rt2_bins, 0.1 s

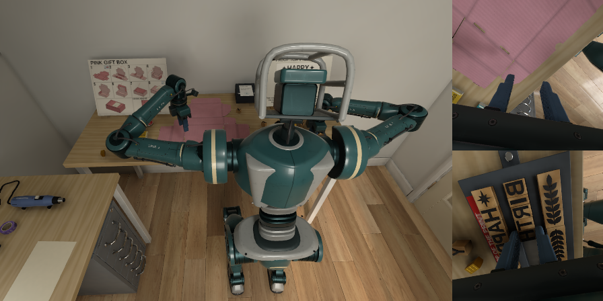R 349 -253 34, 1 0 -100, -100 0 -1, 25. L 340 361 142, 0 1 -100, -86 -50 0, 42. Base. Camera -450 190 801, 69 -2 -72, -3 -100 -1

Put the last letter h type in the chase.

0 128 127 128 128 128 128 211 128 128 128 128 128 128 158 128 128 128
